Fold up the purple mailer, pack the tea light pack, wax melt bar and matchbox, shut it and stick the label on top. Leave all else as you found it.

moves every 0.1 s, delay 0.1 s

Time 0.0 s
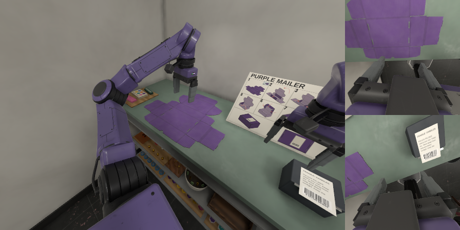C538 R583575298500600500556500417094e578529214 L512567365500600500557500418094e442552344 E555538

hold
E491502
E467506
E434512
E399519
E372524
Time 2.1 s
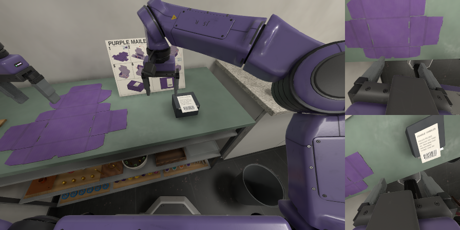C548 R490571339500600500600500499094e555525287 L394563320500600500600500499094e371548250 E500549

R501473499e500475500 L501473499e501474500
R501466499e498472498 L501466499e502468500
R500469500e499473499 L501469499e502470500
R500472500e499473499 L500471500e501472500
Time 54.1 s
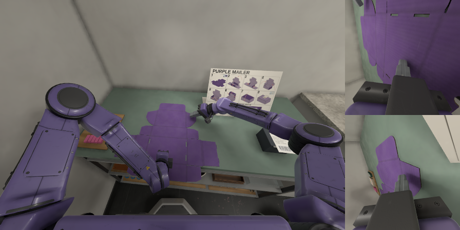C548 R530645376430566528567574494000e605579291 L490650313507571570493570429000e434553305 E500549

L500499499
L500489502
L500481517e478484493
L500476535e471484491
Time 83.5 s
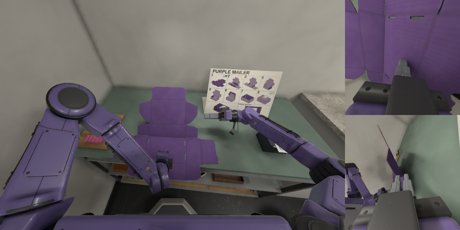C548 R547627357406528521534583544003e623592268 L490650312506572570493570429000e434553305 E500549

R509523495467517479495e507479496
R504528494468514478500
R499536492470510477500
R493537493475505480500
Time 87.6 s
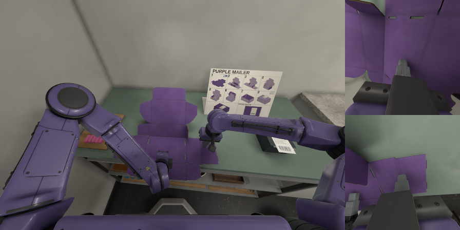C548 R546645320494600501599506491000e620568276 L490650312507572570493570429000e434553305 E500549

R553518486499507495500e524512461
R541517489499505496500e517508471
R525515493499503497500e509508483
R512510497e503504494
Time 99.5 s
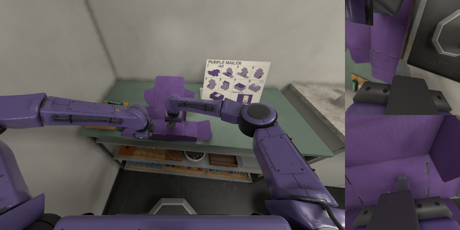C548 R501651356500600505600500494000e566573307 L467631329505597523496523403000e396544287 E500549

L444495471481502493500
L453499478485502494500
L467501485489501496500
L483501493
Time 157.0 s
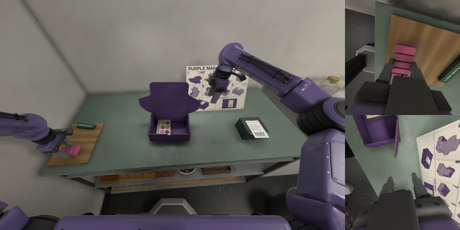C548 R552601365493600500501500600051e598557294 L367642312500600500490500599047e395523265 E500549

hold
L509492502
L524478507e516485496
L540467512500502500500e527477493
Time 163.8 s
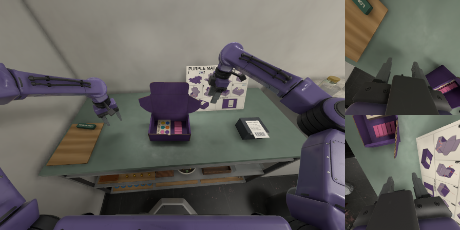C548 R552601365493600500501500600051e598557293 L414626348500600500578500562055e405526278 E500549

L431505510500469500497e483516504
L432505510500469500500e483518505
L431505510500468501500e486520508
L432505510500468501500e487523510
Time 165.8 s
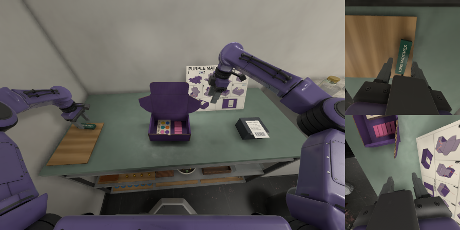C548 R552601365493600500501500600051e598557293 L366642356500600500512500599052e395547287 E500549

L500502500
L500506500500501500500
L499510500
L499512500
L499513500
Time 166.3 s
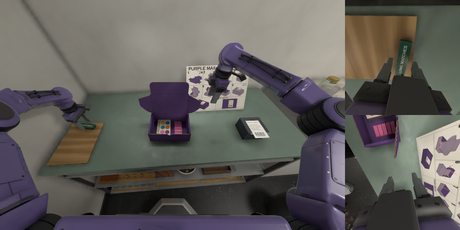C548 R552601365493600500501500600051e598557293 L366644356500600500512500599052e395548288 E500549

L500512500
L500511500
L500508500
hold
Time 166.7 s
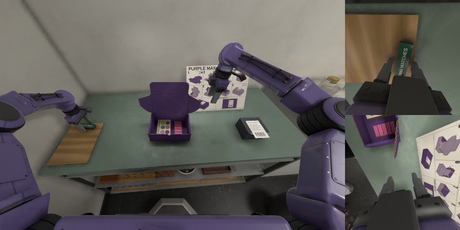C548 R552601365493600500501500600051e598557293 L366648356500600500512500599052e395551289 E500549

hold
hold
hold
L500500500500500500472
hold
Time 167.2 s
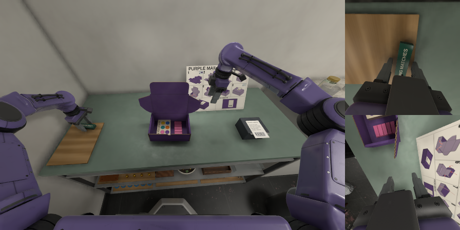C548 R552601365493600500501500600051e598557293 L366649356500600500512500599041e395552289 E500549

hold
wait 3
L500492500
L500478500
L500472500
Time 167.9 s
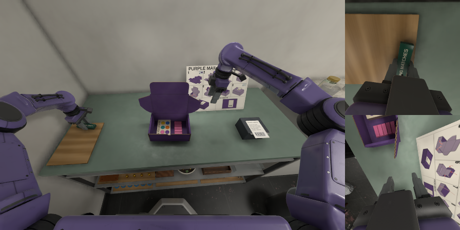C548 R552601365493600500501500600051e598557293 L366649356500600500512500599029e395552289 E500549

L501478499
hold
hold
hold
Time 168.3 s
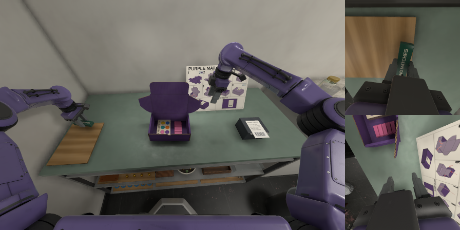C548 R552601365493600500501500600051e598557294 L366641356500600500512500599029e395547288 E500549

L517485500
L535470499500501500500
L552459497500505500500e518458487
L559462494500510500500e519460485
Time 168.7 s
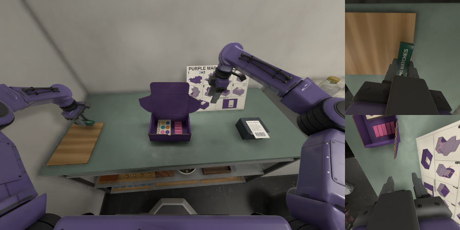C548 R552601365493600500501500600051e599557293 L373636356500600500513500599029e399539285 E500549

L563473492500519500500e517467486
L566485490499528500500e516474488
L567493489499534500500
L568496488499537500500
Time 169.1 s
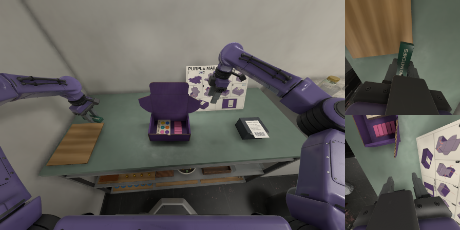C548 R552601365493600500501500600051e598557294 L393628353499600500535500594029e404529281 E500549

L568496488499537499500
L568496488499538499500
L567497488500538499500e511492498
L567498488500538500500e511494500
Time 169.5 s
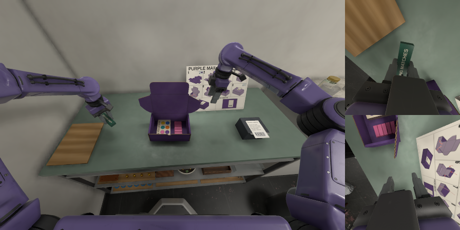C548 R552601365493600500501500600051e598557293 L416626349500600500571500570029e409525279 E500549

L567497488500537500500
L567496489500537500500
L568497489500537499500
L568498490500535499500e518501511
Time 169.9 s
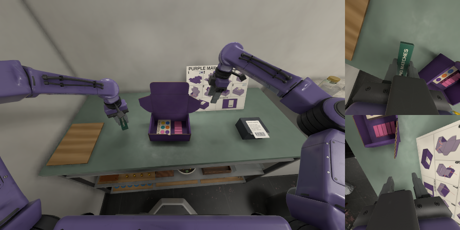C548 R552601365493600500501500600051e598557293 L436625346499600500592501539029e413523280 E500549

L568499496499529499500e524504516
L568500504499521500500e531508520
L569500513e539512523
L569502519
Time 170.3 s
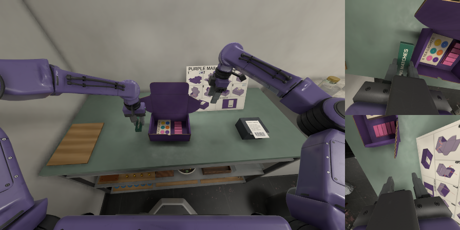C548 R552601365493600500501500600051e598557294 L458625344499600500600501503029e421524285 E500549

L566508521501501499500
L560517520
L543535514
L525550509
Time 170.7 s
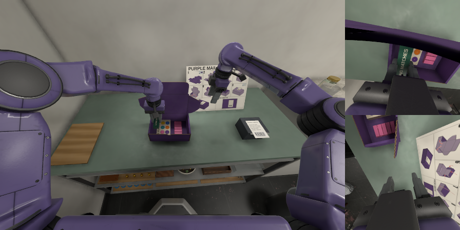C548 R552601365493600500501500600051e598557293 L480627350499600499600501499029e436530292 E500549

L509550504
L501540502
L498524501
L499514500500500500511
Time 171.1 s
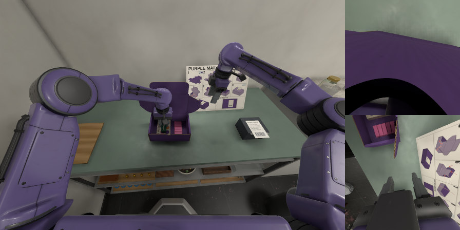C548 R552601365493600500501500600051e598557293 L487642352500600500600500499029e444539298 E500549

hold
L499503500500500500500
hold
hold
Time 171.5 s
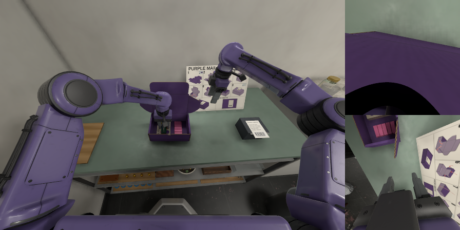C548 R552601365493600500501500600051e598557293 L487646352500600500600500499040e444541299 E500549

hold
hold
hold
L500477500e493489495
L499455500e488478488
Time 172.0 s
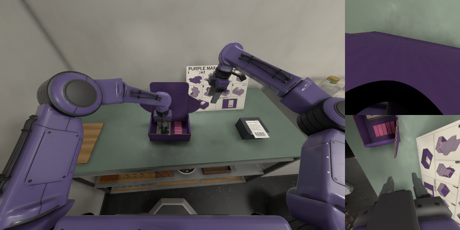C548 R552601365493600500501500600051e598557293 L487646352500600500600500499040e444541299 E500549

L492437499e481468482
L481438496e477468479
L463449493e467470477
L448463492e459475476
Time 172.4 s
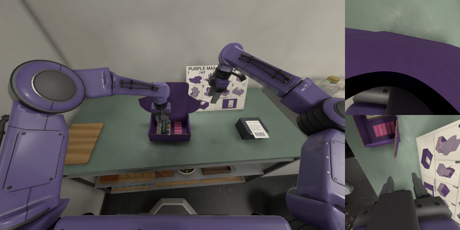C548 R552601365493600500501500600051e598557294 L483627351500600501600500499040e436530293 E500549

L437473490e454479476
L435478490499502500500e453485476
L442480496500511500500e455493481
L453483503500522500503
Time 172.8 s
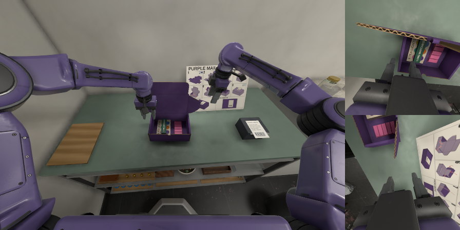C548 R552601365493600500501500600051e598557293 L464618349501600501600500498040e421524285 E500549

L468486511501531500500
L480490515501536500500
L489493518501537499500
L493494518501537499500
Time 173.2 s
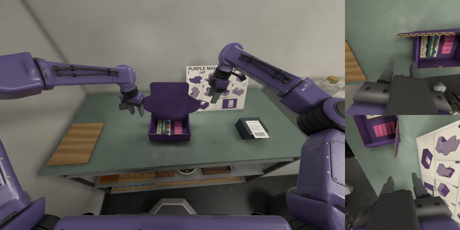C548 R552601365493600500501500600051e598557294 L454613351501600501595499469043e413527284 E500549

L494494518501537499500
L495494518501537499504e490519510
L495494518501537499500e491520511
L495494519502537499505
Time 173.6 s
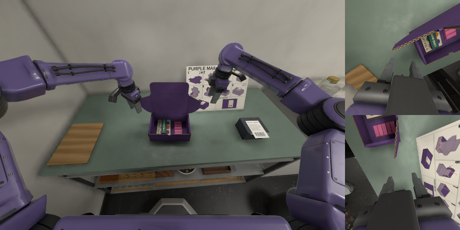C548 R552601365493600500501500600051e598557293 L451611357503600501573498432043e409532287 E500549

L495494519502537499500
L495494518502537499507
L495494518501537499500
L496495517501536499500
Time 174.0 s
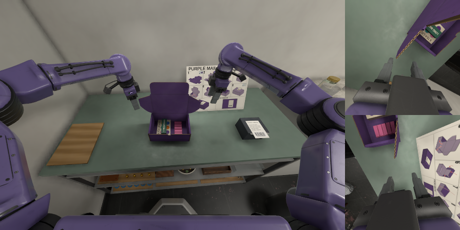C548 R552601365493600500501500600051e598557293 L450609364505600501538499407050e408539291 E500549

L497496514501529499500
L498497509501520499500
hold
L499499502501504500500
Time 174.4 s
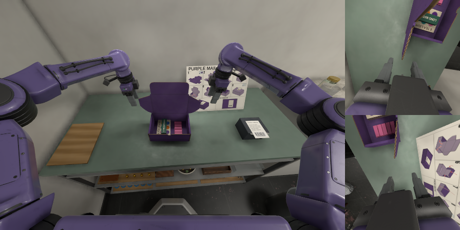C548 R552601365493600500501500600051e598557293 L448608368506600499503499400050e409543294 E500549

L500500500
hold
hold
Le495507501
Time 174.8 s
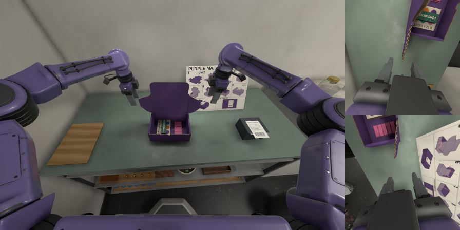C548 R552601365493600500501500600051e598557293 L448608369507600500499500400050e409543294 E500549

Le491515503
Le488522504
Le488525505
Le489526505
